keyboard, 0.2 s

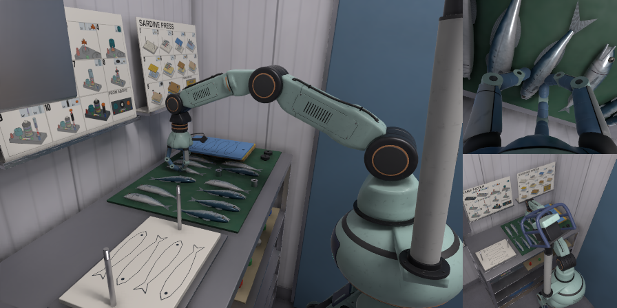R -179 459 1033, -1 100 0, -36 0 -93, 20, tips 0 -26 145, 9 12 141, -7 12 140. Base. Camera 1381, 1 36 93, 100 -4 0

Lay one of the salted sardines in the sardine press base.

> r1 x15 thumb 0 2 0 index 1 0 1 middle 0 0 1
